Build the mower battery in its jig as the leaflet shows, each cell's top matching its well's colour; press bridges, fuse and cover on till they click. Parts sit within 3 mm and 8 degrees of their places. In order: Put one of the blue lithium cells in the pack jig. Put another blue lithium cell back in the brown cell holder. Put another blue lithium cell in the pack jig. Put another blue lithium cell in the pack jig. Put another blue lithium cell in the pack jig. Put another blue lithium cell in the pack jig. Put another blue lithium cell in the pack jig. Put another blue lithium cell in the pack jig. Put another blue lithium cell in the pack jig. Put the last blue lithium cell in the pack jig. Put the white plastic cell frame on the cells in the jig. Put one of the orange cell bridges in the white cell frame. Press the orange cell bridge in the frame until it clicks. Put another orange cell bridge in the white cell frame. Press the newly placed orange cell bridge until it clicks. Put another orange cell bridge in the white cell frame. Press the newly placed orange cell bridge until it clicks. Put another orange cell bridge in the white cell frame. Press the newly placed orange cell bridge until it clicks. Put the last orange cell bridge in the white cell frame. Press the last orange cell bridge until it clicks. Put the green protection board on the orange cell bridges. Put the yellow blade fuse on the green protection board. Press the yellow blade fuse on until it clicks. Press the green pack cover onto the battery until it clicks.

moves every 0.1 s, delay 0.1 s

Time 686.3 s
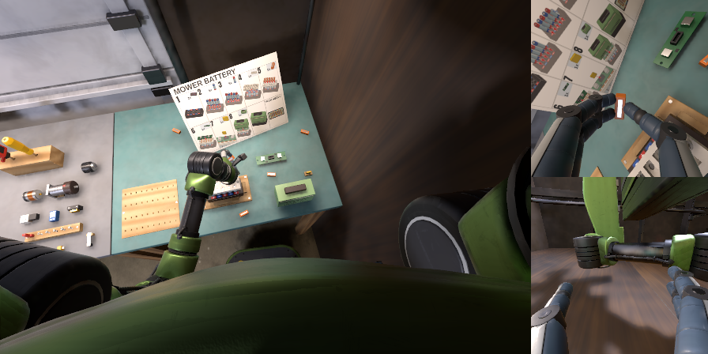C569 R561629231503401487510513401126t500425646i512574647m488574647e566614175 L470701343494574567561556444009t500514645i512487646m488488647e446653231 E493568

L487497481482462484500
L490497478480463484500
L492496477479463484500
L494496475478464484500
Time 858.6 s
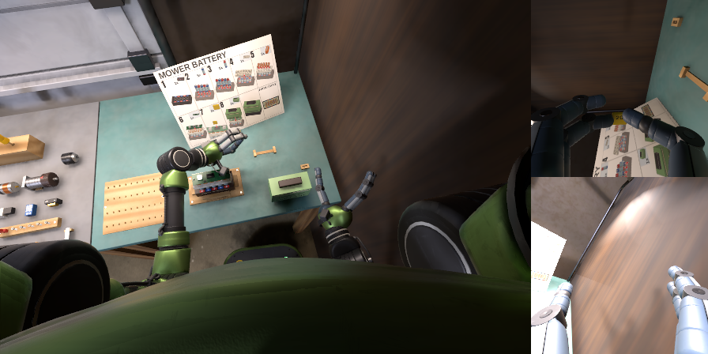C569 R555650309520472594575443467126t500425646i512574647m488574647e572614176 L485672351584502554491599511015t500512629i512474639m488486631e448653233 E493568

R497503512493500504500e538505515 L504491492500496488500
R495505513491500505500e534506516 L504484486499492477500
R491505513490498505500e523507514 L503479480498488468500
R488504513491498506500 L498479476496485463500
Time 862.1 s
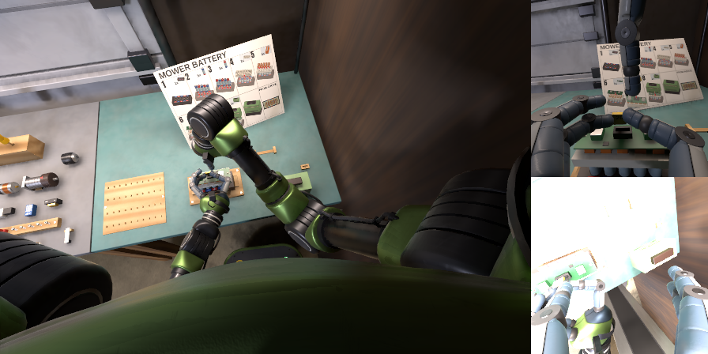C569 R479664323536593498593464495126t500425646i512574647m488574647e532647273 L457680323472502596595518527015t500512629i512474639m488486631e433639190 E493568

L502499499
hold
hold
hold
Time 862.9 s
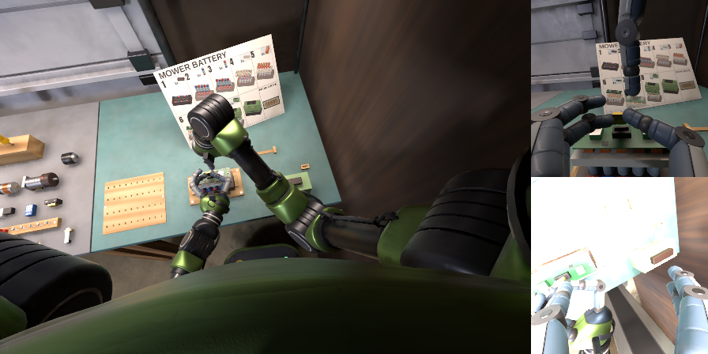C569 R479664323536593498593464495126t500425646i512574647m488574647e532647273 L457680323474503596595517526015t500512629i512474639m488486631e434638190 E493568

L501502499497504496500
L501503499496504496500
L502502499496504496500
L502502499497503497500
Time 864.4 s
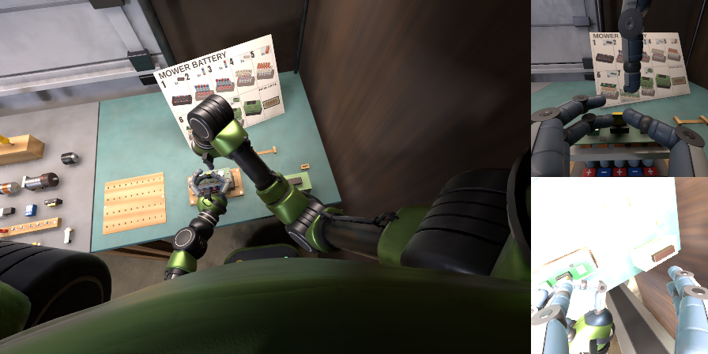C569 R478665322535594496593465490126t500425646i512574647m488574647e533647272 L458681323480511597598512518015t500512629i512474639m488486631e441638187 E493568

R491510488500514502500 L501500499
R491511492500508501500 L501501499
R494511496
R497510498 L501501499
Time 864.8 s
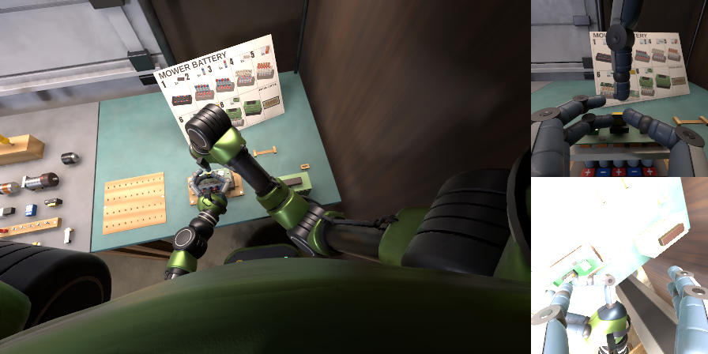C569 R475668318532594491591467474126t500425646i512574647m488574647e533648270 L458681323480511597598511518015t500512629i512474639m488486631e441638187 E493568

R499509499 L501501500
R501507499
R501505499
R501504500
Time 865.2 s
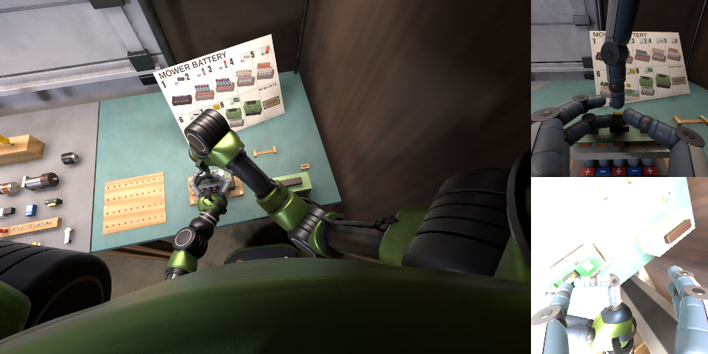C569 R474671318532594491591467473126t500425646i512574647m488574647e534648269 L458682323480511597598511518015t500512629i512474639m488486631e441638188 E493568

hold
hold
R501500499
hold
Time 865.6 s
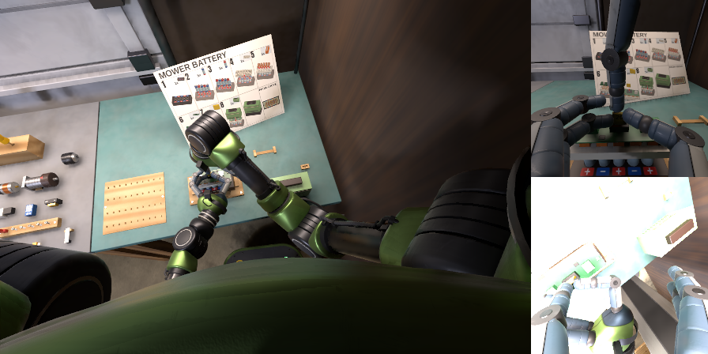C569 R474672318531594491591467473126t500425646i512574647m488574647e534648269 L458682323480511597598511518015t500512629i512474639m488486631e441638188 E493568

hold
hold
hold
R501500499
R501502499
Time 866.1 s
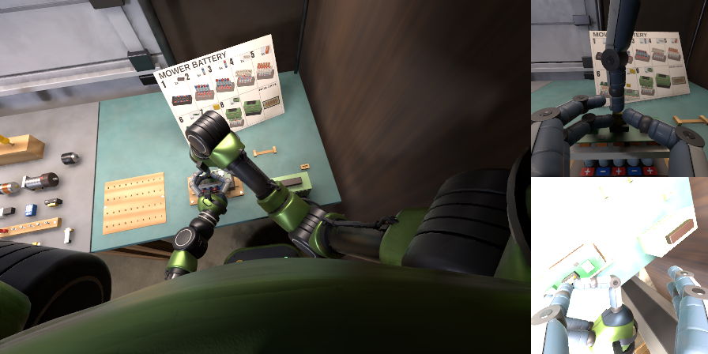C569 R474672318531594491591467473126t500425646i512574647m488574647e534648269 L458682323480511597598511518015t500512629i512474639m488486631e441638188 E493568

hold
R501503500
R501502500 L500500499
R502503500
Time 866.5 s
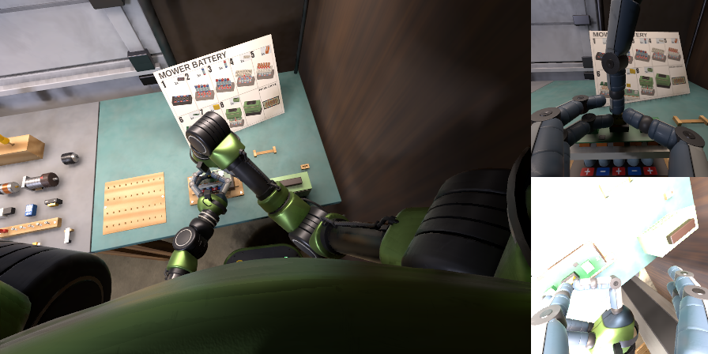C569 R474673318531594491591467473126t500425646i512574647m488574647e535648269 L458682323480511597598511518015t500512629i512474639m488486631e441638188 E493568

R502503499 L501501499
R502503499 L501501499
R501503499 L501501499
Rt500501500
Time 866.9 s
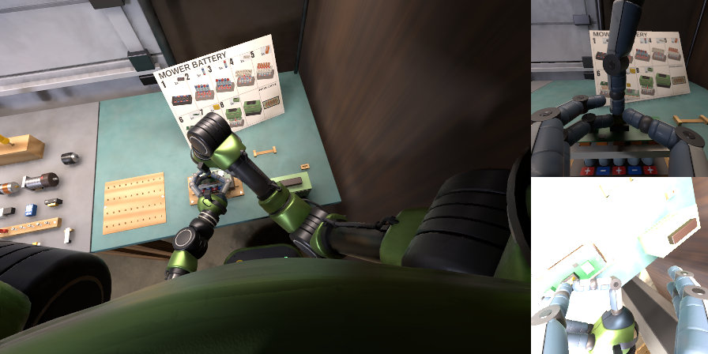C569 R474674318531595491591468473126t500424645i512574647m488574647e535648269 L458682323480511597598511518015t500512629i512474639m488486632e441638188 E493568

hold
Rt500502500
hold
Rt500502501
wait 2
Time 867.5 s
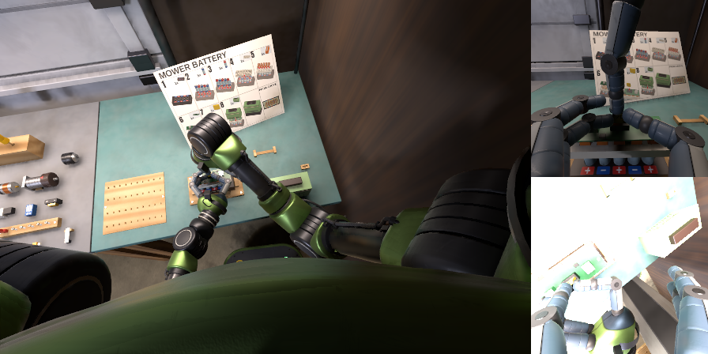C569 R474674318531595491591468473126t500424645i512574647m488574647e535648269 L458683323480511597598511518015t500512629i512474639m488486632e441638188 E493568

hold
R502502499
R503503499t500502501 L501501500
R503504499
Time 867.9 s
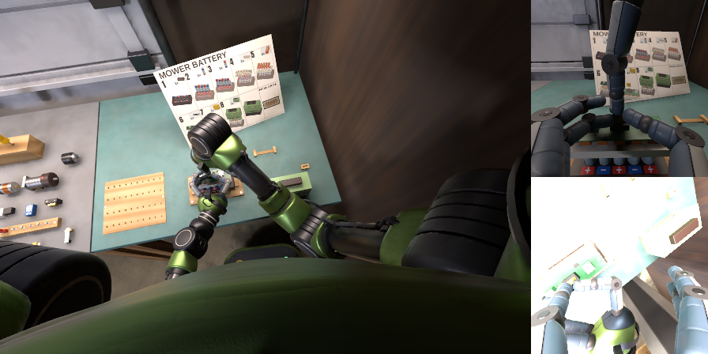C569 R474674318530595491591468473126t500424645i512574647m488574647e535648269 L458683323480511597598511518015t500512629i512474639m488486632e441638188 E493568

R503505500 L501501500
R503505500
R503505500t500503502 L501501500
R503505499t500504502
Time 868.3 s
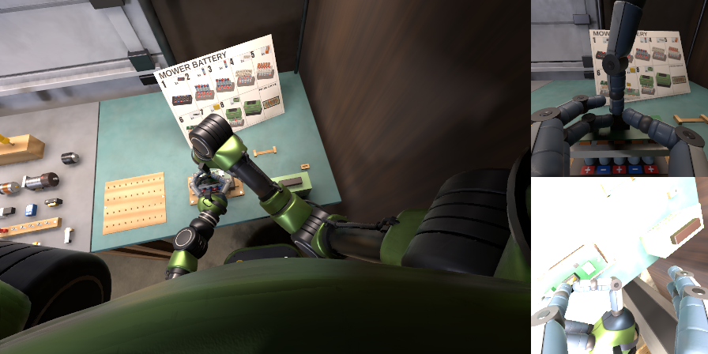C569 R474675318530595491591469473126t500424645i512574647m488574647e536649268 L458683323480511597598511518015t500512629i512474639m488486632e441638188 E493568

hold
hold
Rt500505502
hold
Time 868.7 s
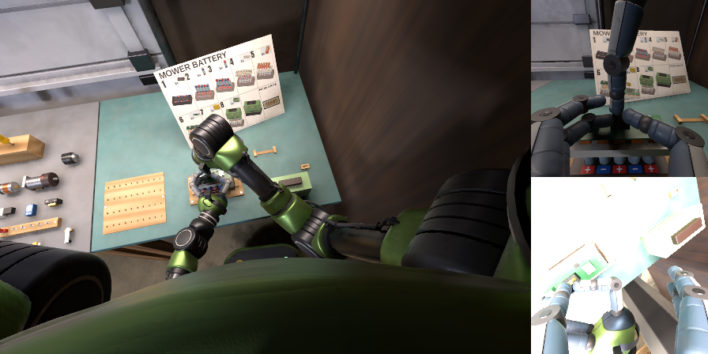C569 R474675318529595492591470473126t500424645i512574647m488574647e536649268 L458683323480511597598511518015t500512629i512474639m488486632e441638188 E493568

hold
Rt500505502
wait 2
R504504499t500505502
R505504499
Rt500506502
R506505499
L502500500
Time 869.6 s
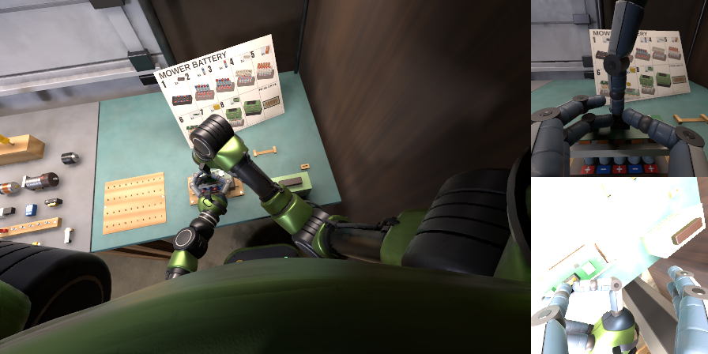C569 R474675318529595492592470473126t500423645i512574647m488574647e537649268 L458683323480511597598511518015t500512629i512474639m488486632e441638188 E493568

R506506499
R506507499t500508503
Rt500509504
R506508499
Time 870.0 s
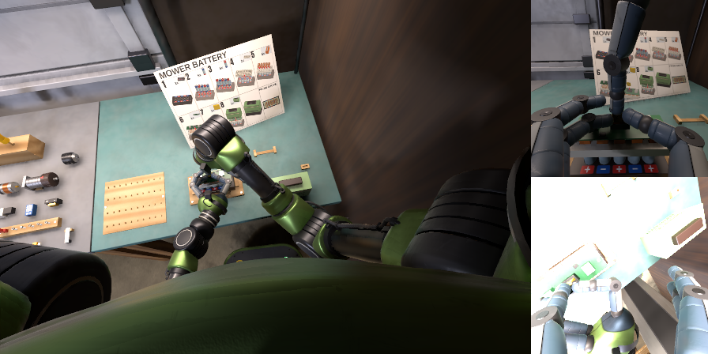C569 R475675318528596492592470473126t500423644i512574647m488574647e537649268 L458683323480511597598511518015t500512629i512474639m488486632e441638189 E493568

R506508499t500510504
hold
R505508499t500511504 Li500496501m500504498
L501500500
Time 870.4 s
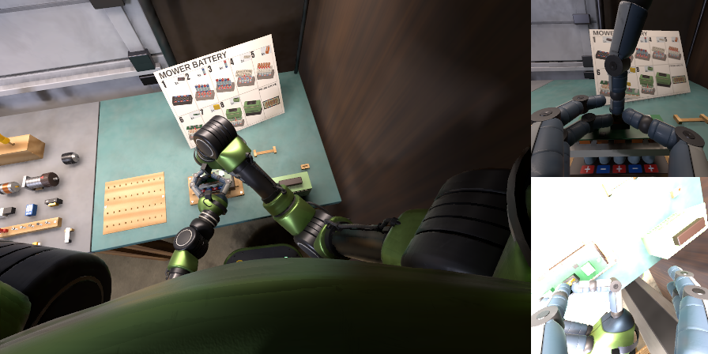C569 R475676318527596492592472473126t500422644i512574647m488574647e538649267 L458683323480511597598511518015t500512629i512474639m488486632e441638189 E493568

Rt500512505 Li500496501
Li500496501
Rt500512505 Li500496501
Li500496501
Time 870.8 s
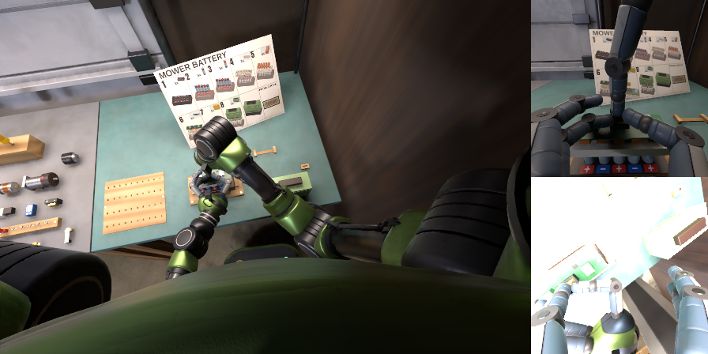C569 R475676318527596492592471473126t500423645i512574647m488574647e538649267 L458683323480511597598511518017t500512629i512469640m488486632e441638189 E493568

Rt500513505 Li500495501
Li500495501
R501500500500500500500t500513505 Li500495501m500502499
Li500495501
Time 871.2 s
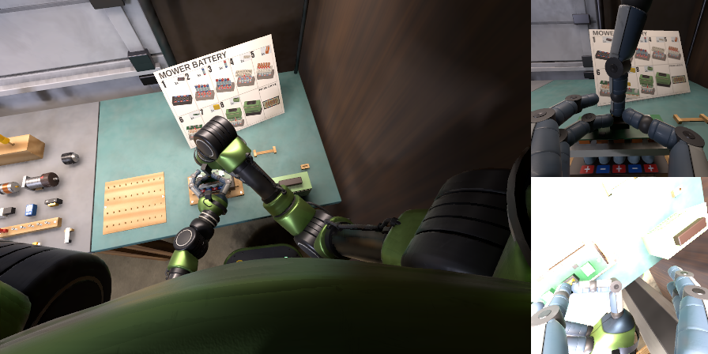C569 R475676318527596492592472473126t500424645i512574647m488574647e538649267 L458683323480511597598511518020t500512629i512464641m488486632e441638189 E493568

Rt500513504 Li500495501
Rt500509503 L501500500i500495501
Rt500507502 Li500495500m500503499
Rt500506502 Li500495500m500502499
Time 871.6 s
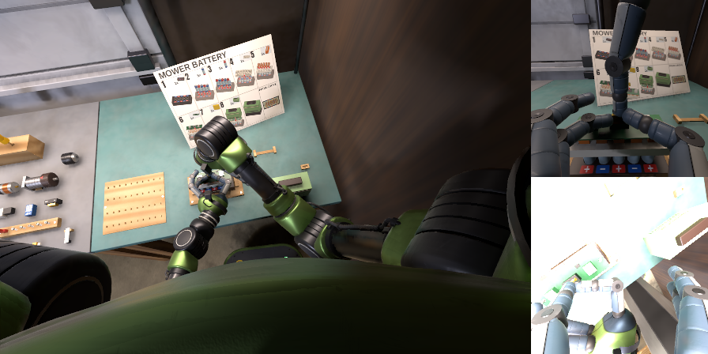C569 R474676318526596493593473474126t500429647i512574647m488574647e538649267 L458683323480511597598511518023t500512628i512459643m488485632e441638188 E493568

R502499499t500505502 Li500496500
R501497499t500504501 L501499499
R501495499t500503501 L500499498i500498500
R501492499t500503501 L500498497
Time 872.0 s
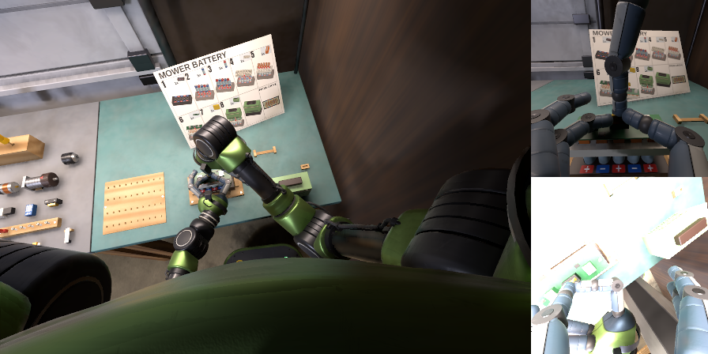C569 R474676318527596492592472474126t500429647i512574647m488574647e538649267 L458683323480511597598511518025t500512628i512454643m488485632e441638188 E493568

R502488499t500502501 L500498495i500498500
R503486500t500501500 L501497493
R507485501 L502495490
R511484501t500496499 L503492488i500499501
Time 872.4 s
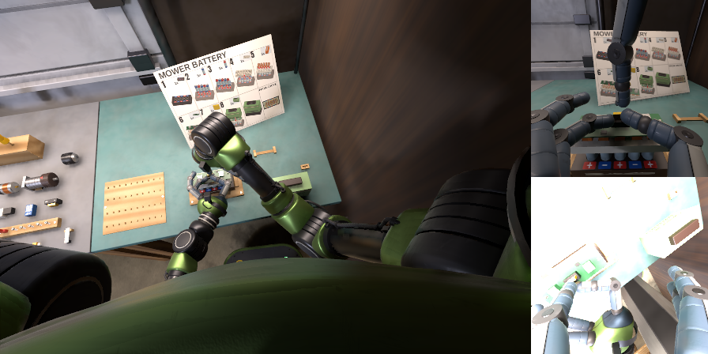C569 R474672318527596492592472474126t500430647i512574647m488574647e537649268 L458683321480511597598511518023t500510628i512453643m488487631e440638187 E493568

R517485502t500495498 L504490485
R521487503 L504489485
R523490504 L504489485i500499501
R522493504 L503490488i500498501
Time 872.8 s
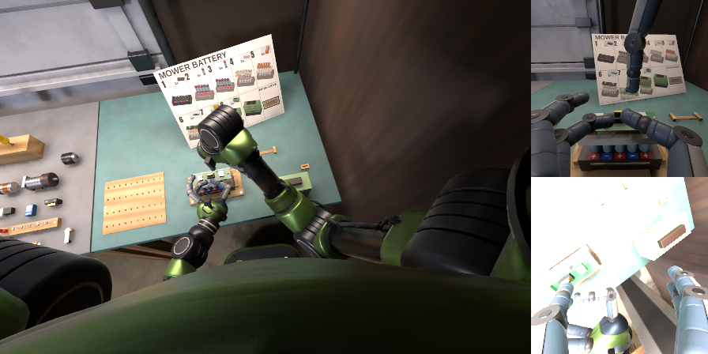C569 R480667319527596492592472473126t500426646i512574647m488574647e538649268 L459679317480512597598511518023t500510627i512452643m488487631e436635183 E493568

R515496502
L501497496i500498500
Li500498500
Li500498500
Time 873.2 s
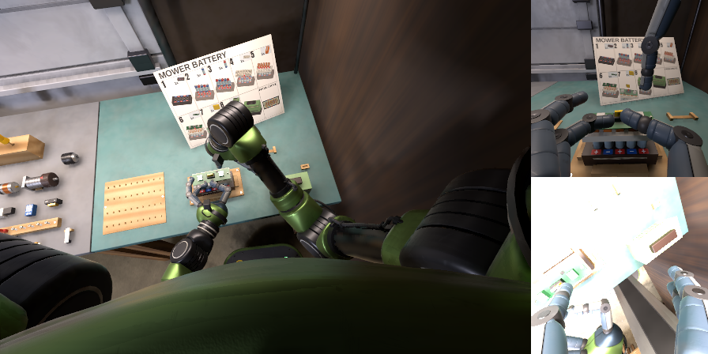C569 R484666320527596492592472473126t500425645i512574647m488574647e540650268 L459678314480511597598511518024t500510627i512450644m488487631e432633182 E493568

hold
Li500498500
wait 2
Lt500501501i500499501m500500501
Lt500510510i500495502m500494506
Lt500532520i500493503m500470517
Lt500549518i500485502m500451516
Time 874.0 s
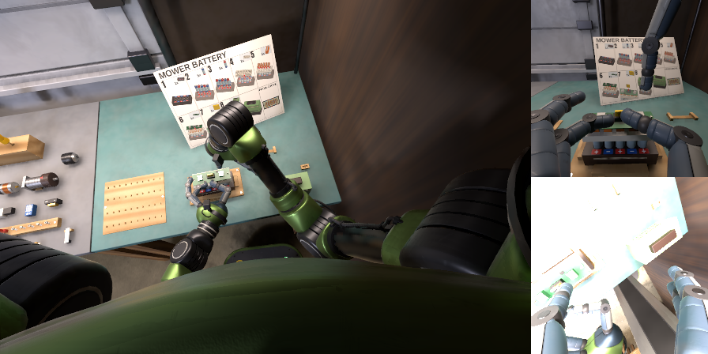C569 R484666320527596492592471473126t500425645i512574647m488574647e540650268 L459678314480511597598511518029t500512630i512445645m488486633e432632181 E493568

Lt500551509i500485501m500451509
hold
Li500494499
Lt500509498m500491498
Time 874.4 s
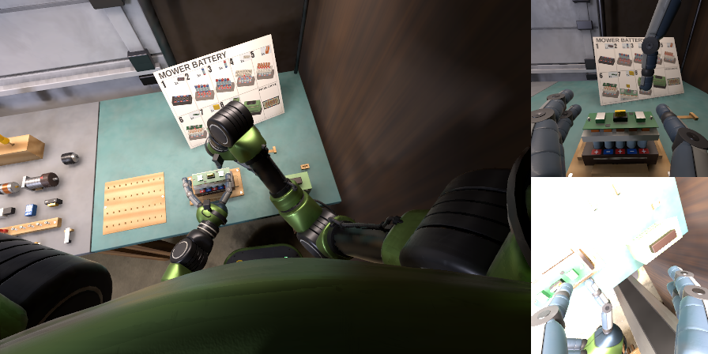C569 R484666320527596492592471473126t500425645i512574647m488574647e540650268 L459678314480511597598511518117t500566648i512428647m488435649e432632181 E493568

hold
R504499500 Lt500497499i500506500m500504499
R513497502 Lt500489499i500513500m500511499
R522497506499502500500 Li500512500
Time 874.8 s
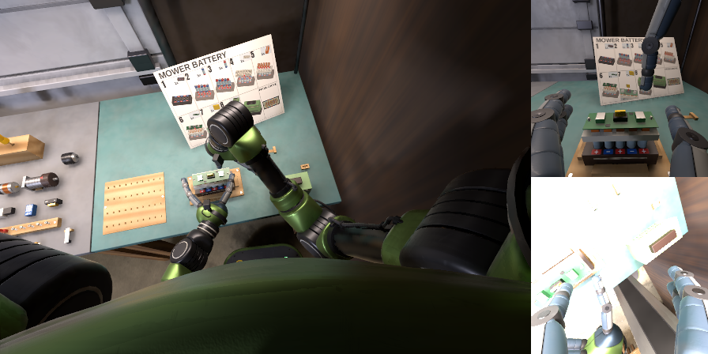C569 R485666320527596492592471473126t500425645i512574647m488574647e540650268 L459678314480511597598511518126t500573646i512427647m488428647e432632181 E493568

R526501512495508499500 Lt500490499i500511499m500510499
R528509516489516498500 Lt500489500i500511500m500512500
R531522518481524497500 Lt500488500i500512500m500513500
R535535511476528497500 Lt500488500i500513500m500513500
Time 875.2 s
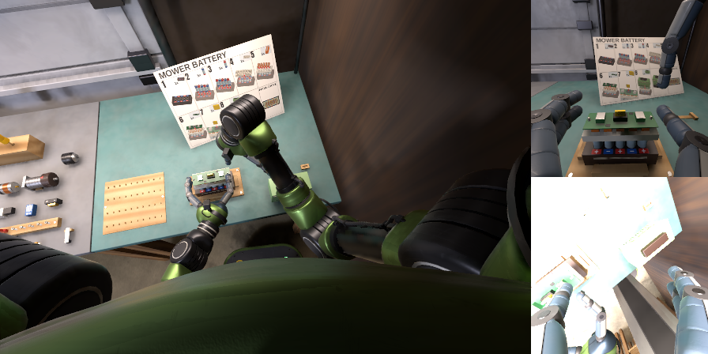C569 R492666323527595485590469468126t500425645i512574647m488574647e542650269 L459677314480511597598511518099t500559645i512443646m488443646e432632182 E493568

R536547492475525499500 Lt500488500i500512500m500512500
R534551469478518501500 L501497499t500488500i500512500m500512500
R528548448485510504500 L502490495t500488500i500512500m500512500
R523539434492504506500 L503483492501501501500t500488500i500512500m500512500
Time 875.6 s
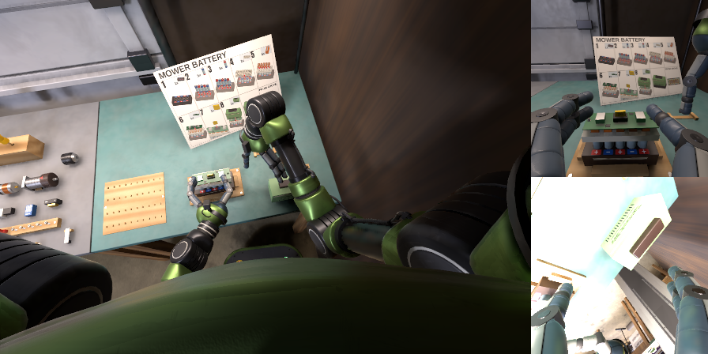C569 R505682319519584450577455454126t500425645i512574647m488574647e550651264 L459677314480512597598511518066t500543646i512459647m488460646e432632180 E493568

R519527425499500507500 L505480490503502503500t500488500i500512500m500512500
R520516421504498507500 L508481491506505507500t500499500i500501500m500501500
R524507421508499506500 L516483492512511513500t500495499i500504499m500504499
R531506424508502505500 L525484493517516520500t500495500i500504500m500504500
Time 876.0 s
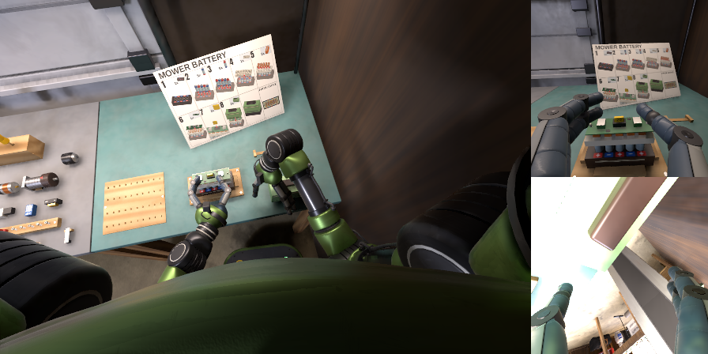C569 R510691298513584448579460454126t500425645i512574647m488574647e560653246 L460672312482508598598514516045t500532646i512470647m488470647e428630180 E493568

R538514430505506503500 L535486493521521525500t500496500i500503500m500503500
R543525436500509500500 L542488494522523528500t500499500i500500501m500500501
R545533440497512497500 L546491496522524530500t500498500i500501500m500501500
R547535443496514495500 L548493499522524531500t500495499i500504499m500504499
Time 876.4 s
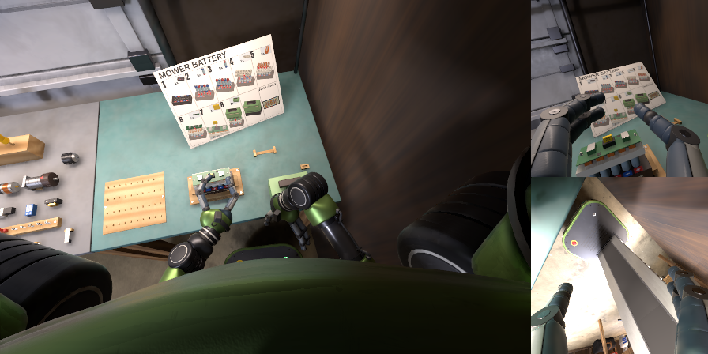C569 R522696274507588453578466448126t500425645i512574647m488574647e578644219 L471666310504484599593537502040t500529645i512472647m488472646e432631180 E493568

R548534443497514493500 L548495502523523531500t500499500i500501500m500501500
R549533443499515492500 L547496503523522531500t500497499i500503499m500503499
R548534442500515490500 L546496504524522531500t500501501i500500501m500500501
R543532446501513490500 L541496504522521529500
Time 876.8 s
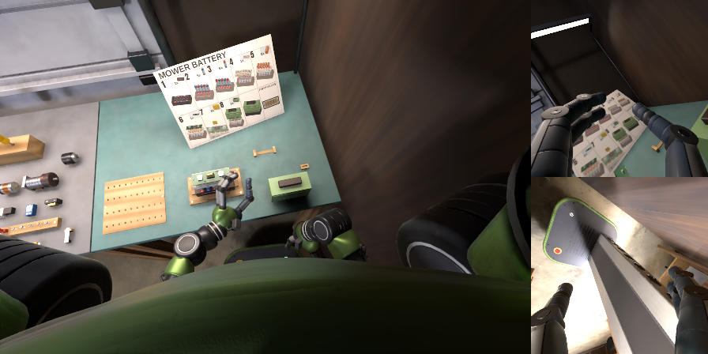C569 R538707254504586449566459437126t500425645i512574647m488574647e584631197 L488663310539467586572569494035t500526645i512474646m488474646e435636186 E493568

R531524460501509492500 L530498504517515521500
R519515476501505495500 L518499503510510513500t500501500
R511509487500503496500e506491494 L511500502506506508500
R508507491500503497500e515494501 L507499502505505506500
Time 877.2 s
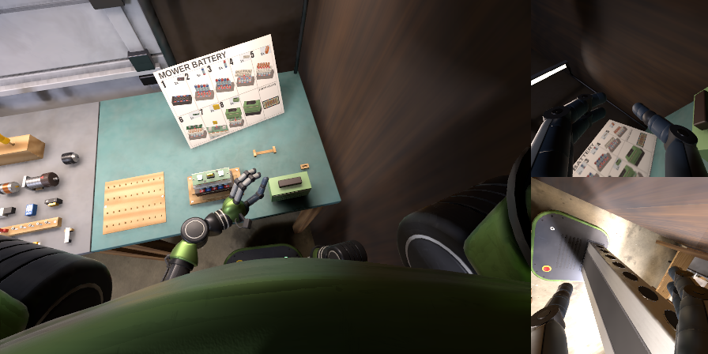C569 R549716239506586449554454429126t500425645i512574647m488574647e583620185 L500662310563464568550586499036t500527646i512474647m488474647e436640193 E493568

R508506491500503497500e516495502 L507499502505505506500
R509506492500502497500e481495488 L508499502505504505500
R508506491500502497500e434495475 L508499502504504505500
R505506490500502497500e415494474 L507499501504504505500
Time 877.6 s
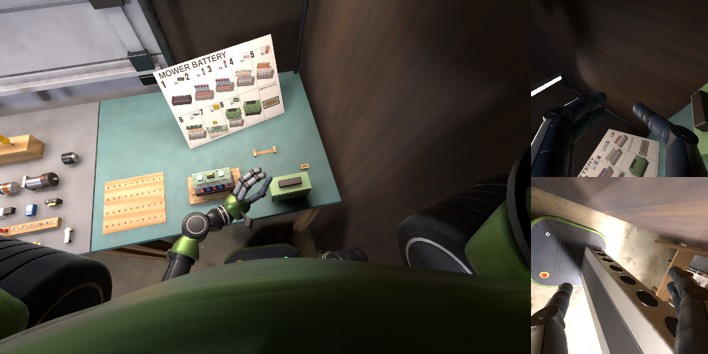C569 R552719236507586449550452427126t500425645i512574647m488574647e586618184 L503662311570465562544590502036t500527646i512474647m488474647e437642195 E493568

R503506489500502497500e444494483 L505499501505505506500
R504506489501502497500e484494493 L506499501505505506500
R509508487501503496500 L515500503510509511500
R514510483501504494500 L526500504516515518500
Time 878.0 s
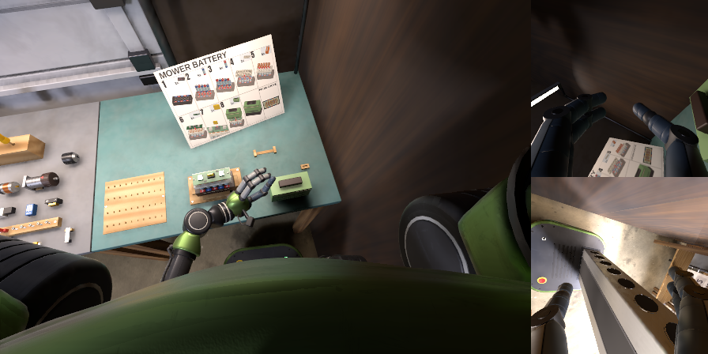C569 R555721233509586449546451426126t500425645i512574647m488574647e567616178 L506662311575466557538592505036t500527646i512474647m488474647e439643197 E493568

R512509484500503494500 L533501505521520525500
R507506490500502496500 L534502506523522528500
R502502496 L531504506524523529500
L529506508524523530500
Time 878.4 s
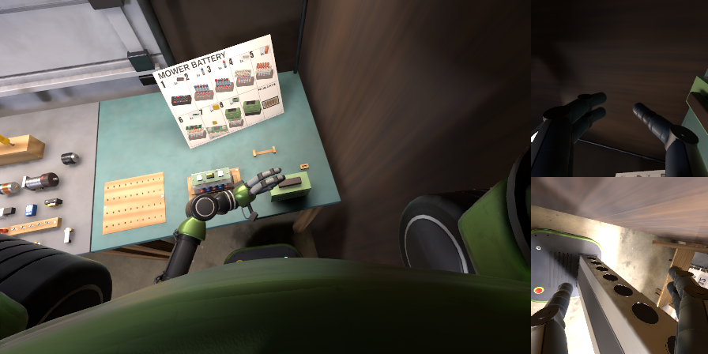C569 R557724227512585449540449424126t500425645i512574647m488574647e564614175 L515662311591477534517597520036t500527646i512474647m488474647e438647207 E493568

L528508509524522531500
L526510509523522531500
L522511509522522532500
L518511508522522533500
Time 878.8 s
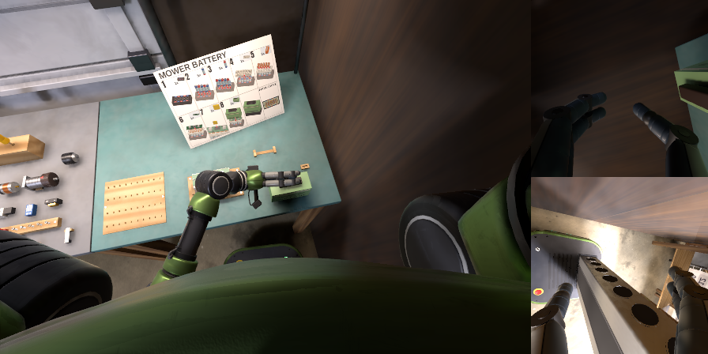C569 R558724227513585449540449424126t500425645i512574647m488574647e565613175 L525666313600506505492589545036t500527646i512474647m488474647e441651221 E493568

L512511508521521533500
L507511507520521534500
L502509507518520535500
L498507508518519537500
